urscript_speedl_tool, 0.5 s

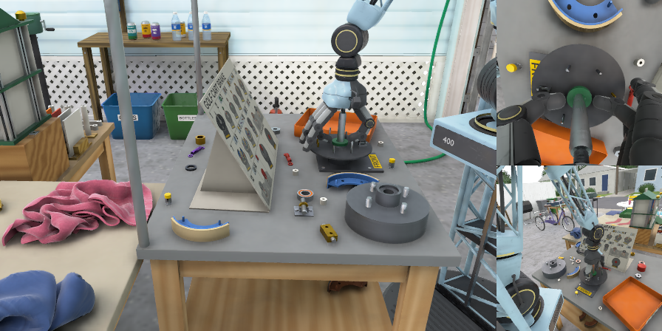R 252 487 1141, -2 100 -4, -100 -2 -5, 44, tips 0 -35 157, 30 99 174, 0 33 160, -30 99 175. Base. Camera 555, 0 44 90, 100 1 0

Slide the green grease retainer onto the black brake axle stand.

speedl(in_tool([0.007, 0.000, -0.033, 0.01, 0.00, -0.14]), a=5)
rq_move(173)
set_thumb([0.000, 0.000, 0.000])
set_index([0.000, 0.032, -0.022])
set_middle([0.000, 0.000, 0.000])
set_ring([0.000, 0.019, -0.013])
set_base([0.000, 0.000, 0.000])
